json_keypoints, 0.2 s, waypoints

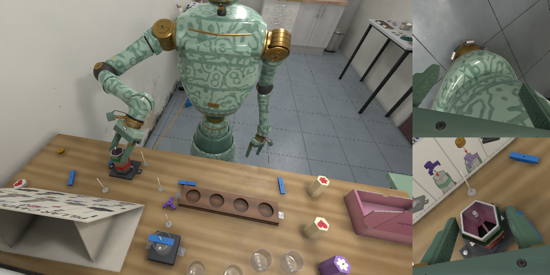R 539 -307 946, 61 -36 -71, -50 -86 0, 65. L 39 289 473, 39 -18 -90, 61 -68 40, 110. Base. Camera 932 88 1522, -68 -10 -72, -18 98 3
{"right": {"points": [466.6, -264.4, 1031.2, 560.8, -270.4, 945.9, 518.2, -343.7, 946.1]}, "left": {"points": [-7.7, 310.8, 581.5, 78.7, 244.6, 499.1, -0.9, 333.2, 447.0]}, "base": [0.0, 0.0, 0.000]}

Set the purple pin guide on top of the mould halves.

{"right": {"points": [466.1, -263.6, 1039.8, 560.9, -270.3, 955.1, 517.9, -343.5, 955.3]}, "left": {"points": [-8.5, 311.0, 580.7, 78.5, 244.6, 499.2, -0.8, 332.9, 446.2]}, "base": [0.0, -0.5, 0.000]}
